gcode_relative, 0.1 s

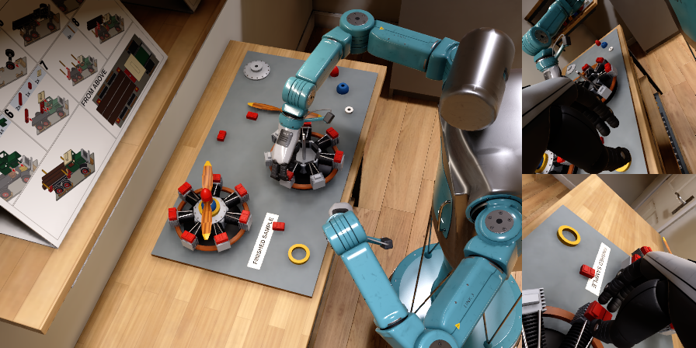R 550 -59 109, 0 0 -100, 48 88 0, 21, tips 15 28 124, 21 64 125, 4 64 125. L 418 203 214, 0 0 -100, -7 100 0, 28, tips 15 -25 125, 22 -68 126, 4 -68 126. Base. Camera 491 908 1427, 8 -59 -81, -100 -3 -7

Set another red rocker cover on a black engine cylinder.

T1 G91 G1 X0.1 Y1.3 Z5.1 A0.0 B0.0 C0.0 S27.0
T1 M100 (thumb) -0.1 1.2 -0.1
T1 M100 (middle) 0.0 1.0 0.1
T2 G91 G1 X0.0 Y0.0 Z0.0 A0.0 B0.0 C0.0 S28.5
